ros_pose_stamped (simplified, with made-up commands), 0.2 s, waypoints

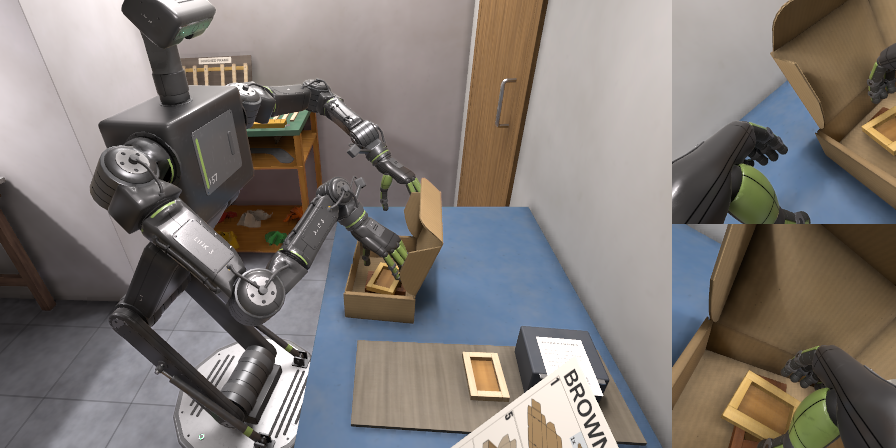R 471 30 66, 3 7 -100, 99 -15 2, 77, tips 15 1 124, 21 92 125, 4 93 125, -12 92 122, -27 91 108. L 473 234 110, 9 -23 -97, -96 22 -15, 70, tips 15 -4 124, 21 -89 126, 4 -89 125, -12 -90 122, -27 -90 109. Base. Camera 618 -743 694, -27 80 -54, 96 28 -6
right_pose: {position: {x: 0.4709, y: 0.0304, z: 0.0659}, orientation: {x: -0.758, y: -0.651, z: -0.035, w: 0.015}}
right_gripper: {position: 0.0769}
right_thumb: {thumb_x: 0.0145, thumb_y: 0.0007, thumb_z: 0.1243}
right_index: {index_x: 0.0213, index_y: 0.0919, index_z: 0.1255}
right_middle: {middle_x: 0.0040, middle_y: 0.0933, middle_z: 0.1252}
right_ring: {ring_x: -0.0122, ring_y: 0.0922, ring_z: 0.1218}
right_little: {little_x: -0.0275, little_y: 0.0912, little_z: 0.1082}
left_pose: {position: {x: 0.4729, y: 0.2338, z: 0.1100}, orientation: {x: 0.612, y: -0.781, z: 0.121, w: 0.036}}
left_gripper: {position: 0.0698}
left_thumb: {thumb_x: 0.0149, thumb_y: -0.0042, thumb_z: 0.1242}
left_index: {index_x: 0.0211, index_y: -0.0892, index_z: 0.1256}
left_middle: {middle_x: 0.0036, middle_y: -0.0889, middle_z: 0.1255}
left_ring: {ring_x: -0.0123, ring_y: -0.0900, ring_z: 0.1218}
left_little: {little_x: -0.0272, little_y: -0.0899, little_z: 0.1089}
base: {forward: 0.0000, left: 0.0000, turn_left: 0.000}

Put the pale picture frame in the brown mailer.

right_pose: {position: {x: 0.4558, y: 0.0083, z: 0.0948}, orientation: {x: -0.753, y: -0.657, z: -0.031, w: 0.010}}
right_gripper: {position: 0.0801}
right_thumb: {thumb_x: 0.0153, thumb_y: -0.0009, thumb_z: 0.1243}
right_index: {index_x: 0.0212, index_y: 0.0940, index_z: 0.1255}
right_middle: {middle_x: 0.0041, middle_y: 0.0946, middle_z: 0.1253}
right_ring: {ring_x: -0.0122, ring_y: 0.0943, ring_z: 0.1218}
right_little: {little_x: -0.0274, little_y: 0.0932, little_z: 0.1081}
left_pose: {position: {x: 0.4726, y: 0.2338, z: 0.1101}, orientation: {x: 0.612, y: -0.781, z: 0.121, w: 0.036}}
left_gripper: {position: 0.0702}
left_thumb: {thumb_x: 0.0148, thumb_y: -0.0043, thumb_z: 0.1242}
left_index: {index_x: 0.0210, index_y: -0.0895, index_z: 0.1256}
left_middle: {middle_x: 0.0036, middle_y: -0.0891, middle_z: 0.1255}
left_ring: {ring_x: -0.0123, ring_y: -0.0902, ring_z: 0.1218}
left_little: {little_x: -0.0275, little_y: -0.0916, little_z: 0.1088}
base: {forward: 0.0000, left: -0.0001, turn_left: 0.000}
